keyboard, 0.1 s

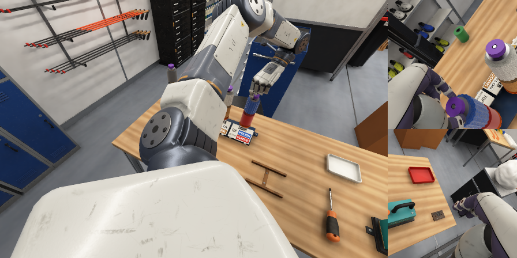R 576 192 -100, 0 100 0, 98 0 19, 96, tips 15 -12 123, 21 106 124, 4 106 125, -13 107 122, -28 104 102. L 267 412 549, 0 100 0, 81 0 59, 14, tips 16 -27 124, 15 -66 125, 7 -45 63, -10 -42 56, -22 -42 51. Base. Head 79 49. Camera 648, 0 76 65, 100 0 0

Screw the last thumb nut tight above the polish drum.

L> e12 x14 thumb 0 1 1
